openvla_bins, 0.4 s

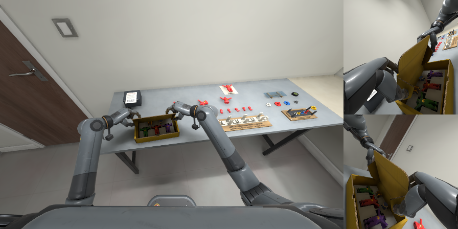R -1 4 669, -49 40 77, -68 -73 -6, 21, tips 17 21 124, 26 73 125, 6 44 75, -13 40 67. L -205 31 648, 41 32 85, -45 88 -12, 19, tips 17 -22 124, 26 -71 125, 6 -44 75, -13 -40 67. Base. Head 0 50. Camera 645, 0 -64 -77

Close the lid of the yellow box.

134 150 138 152 131 117 10 127 133 127 127 121 127 128 128 126 128 128 126 127 153 137 150 120 141 40 127 128 128 128 128 128 128 128 128 128 128 128 128 128 128 128 128
